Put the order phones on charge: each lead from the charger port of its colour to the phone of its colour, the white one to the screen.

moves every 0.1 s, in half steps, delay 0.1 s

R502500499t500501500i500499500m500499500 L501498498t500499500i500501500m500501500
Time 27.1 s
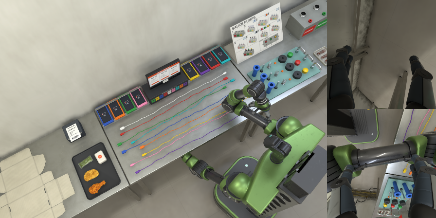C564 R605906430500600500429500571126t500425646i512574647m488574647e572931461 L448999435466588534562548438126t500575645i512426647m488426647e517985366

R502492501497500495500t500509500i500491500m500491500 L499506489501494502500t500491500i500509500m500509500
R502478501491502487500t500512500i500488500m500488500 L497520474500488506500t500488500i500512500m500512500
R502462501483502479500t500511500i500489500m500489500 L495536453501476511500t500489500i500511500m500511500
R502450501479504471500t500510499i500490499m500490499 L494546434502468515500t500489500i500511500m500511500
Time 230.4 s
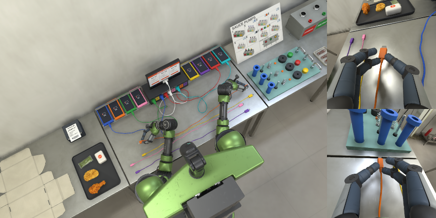C564 R599946504584551518538468413008t500487646i512518646m488507642e552945398 L423946411429552452462528588012t500516647i512482646m488491644e456947342

R416432562499466498500 L490434601500544500500
R416436562499462498500 L492436602500546500500
R418440556499460498500 L499436599500546500500
R422446549499458498500 L511434594500544500500
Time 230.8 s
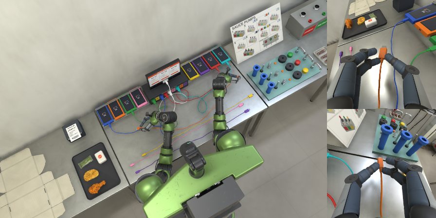C564 R584934516579550535555467423008t500487646i512518646m488507642e549942405 L422934430419551472485529595012t500516647i512482646m488491644e457942353

R431456537499456498500 L535428581500542500500
R440464527501456498500 L560426569500540500500
R452474516501456498500 L583432559500538500500
R459480507499456498500 L597442554500536500500
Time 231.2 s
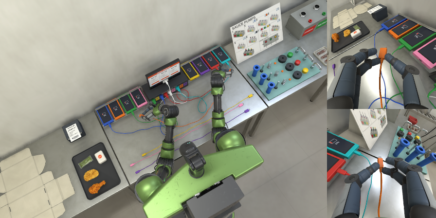C564 R572927523568549554573465441008t500487646i512518646m488507642e547940409 L429922445414551493510530595012t500516647i512482646m488491644e460937361

R464486502499456498500 L603462556500536500500
R465488500499456498500 L605478561500536500500
R465488500499456498500 L605492563500538500500
R465486500499456498500 L606496565500538500500
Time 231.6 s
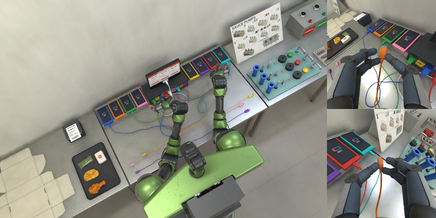C564 R565925525552549570585463462008t500487646i512518646m488507642e549940408 L447916456415551511530530591012t500516647i512482646m488491644e467932366

R464486502499456498500 L606498565498538499500
R466486501499458498500 L606498565498538499500
R473490501499466498500 L604500565500538500500
R477492500500474500500 L602504566501538498500
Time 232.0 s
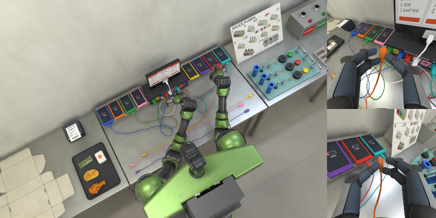C564 R558923526533549581591461486008t500487646i512518646m488507642e551940408 L466915469419551530550531581012t500516647i512482646m488491644e474927369

R486494498500484500500 L600518566501538498500
L594534564499536498500
L586556562500532500500
L575574557500530500500
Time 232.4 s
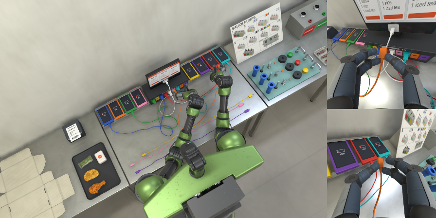C564 R556922526525549584592461495008t500487646i512518646m488507642e552940409 L484919481428551547566532568012t500516647i512482646m488491644e479923372

L564590553500526500500
L553598548501524498500
L534594549501518498500
L514584547501512498500
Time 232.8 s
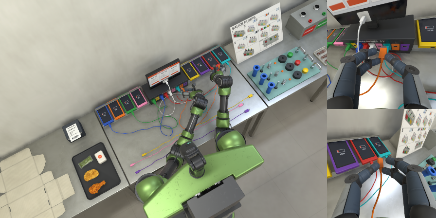C564 R556922526525549584592461495008t500487646i512518646m488507642e552940409 L496935491436551557576532557012t500516647i512482646m488491644e482920373

L494566544
L484552535
L483528522
hold
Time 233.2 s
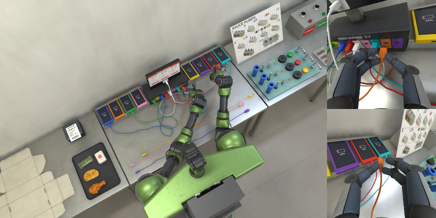C564 R556922526525549584592461495008t500487646i512518646m488507642e552940409 L496947499438552559578532554012t500516647i512482646m488491644e482916377

L498500499500502500500
L499498498
hold
L499498498
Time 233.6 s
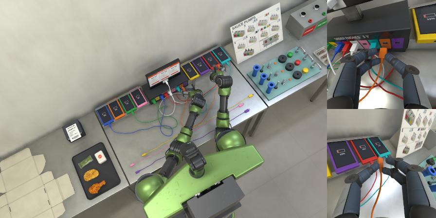C564 R556922526525549584592461495008t500487646i512518646m488507642e552940409 L495948500438552559578532554012t500516647i512482646m488491644e481915378

L499498498
L497498503
L495498509502502499500
L493496510
L493498509
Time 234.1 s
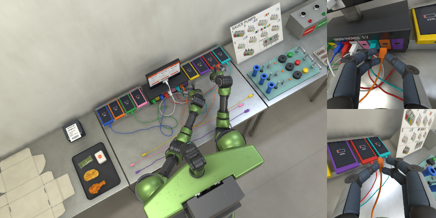C564 R556922526525549584592461495008t500487646i512518646m488507642e552940409 L495948501439552560578531553012t500516647i512482646m488491644e481914379

L493498504
L495498503
hold
L497496503
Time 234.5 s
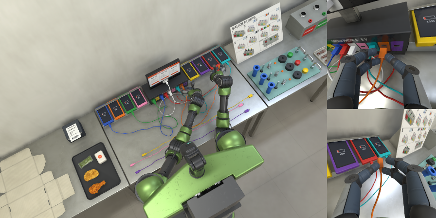C564 R556922526525549584592461495008t500487646i512518646m488507642e552940409 L494948502439552560579531553012t500516647i512482646m488491644e481913379

L495498505
L492498506
hold
hold
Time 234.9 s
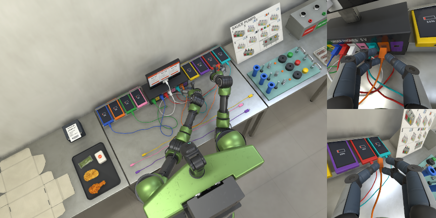C564 R556922526525549584592461495008t500487646i512518646m488507642e552940409 L494948503439552560579531553012t500516646i512482646m488491644e481913380

hold
L490496507
L484496512
L481496515
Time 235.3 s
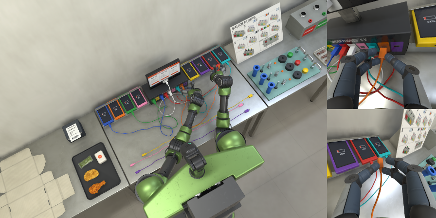C564 R556922526525549584592461495008t500487646i512518646m488507642e552940409 L494948503439552560579531553012t500516646i512482646m488491644e481912380

L481498517
L482498518
hold
hold
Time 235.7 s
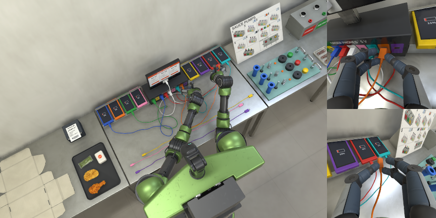C564 R556922525525549584592461495008t500487646i512518646m488507642e552939409 L493947504439552560579531553012t500515646i512482646m488490643e480911381

hold
hold
L493498502t500489497m500522488
L499500498t500496499m500508497
Lt500501500i500499500m500499500
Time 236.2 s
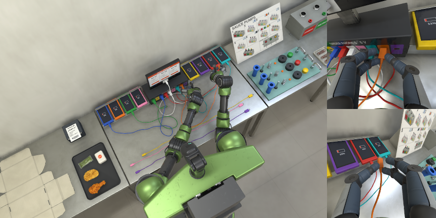C564 R556922526525549584592461495008t500487646i512518646m488507642e552939409 L493948504439552560579531553012t500515646i512482646m488491643e480910382

L499496496t500502500i500497500m500498500
L501480488t500502500i500499500m500498500
L503460474500498500500i500501500
L489442449500496500500m500499500
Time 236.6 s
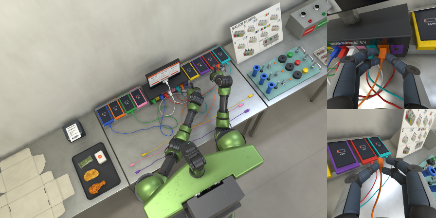C564 R556922526525549584592461495008t500487646i512518646m488507642e552940409 L493947504439552560579531553016t500518647i512480646m488489643e480912381

R497494495 L470432429500492500500t500502499m500499501
R480488482500498500500 L447434414500490500500m500497502
R455478467500496500500 L434436411500486500500t500501499m500495502
R428468446500494500500 L419448411500486500500m500495502
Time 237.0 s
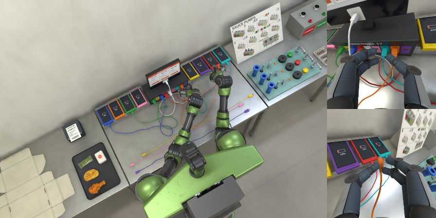C564 R555922525525549584592461495008t500487646i512518646m488507642e552940409 L490936494438552558577530556018t500519646i512482646m488487644e478922374

R408462435500492500500 L412456413502484501500
R395468429500492500500 L405468415502484501500
R389478431500490500500 L401472416500482500500
R386490433500490500500 L399476417499482502500
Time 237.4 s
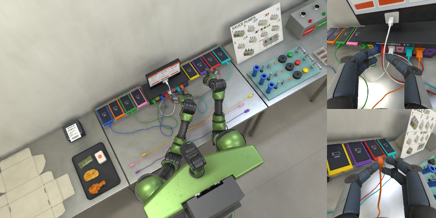C564 R540916515521549585592461499008t500487646i512518646m488507642e547942405 L475928479433552554573530562020t500519645i512482646m488483646e472932365

R384494434500490500500 L398476419499482502500
R384498434500490500500 L398478419499482502500
R384498434500490500500 L398478419500484500500
R384498434500490500500 L400478420500484500500
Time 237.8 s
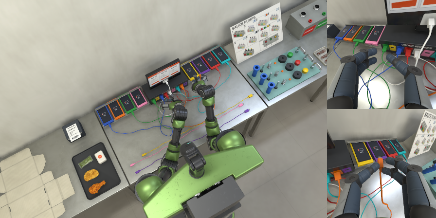C564 R520915504516549586592461504008t500487646i512518646m488507642e539944399 L457924464428552547566530569020t500519645i512482646m488483646e465938357

R382498433500488500500 L400476420502484501500
R382498433500488500500 L400476420502482501500
R384498434500490500500 L400478420500482500500
R384498434500490500500 L400478420500484500500
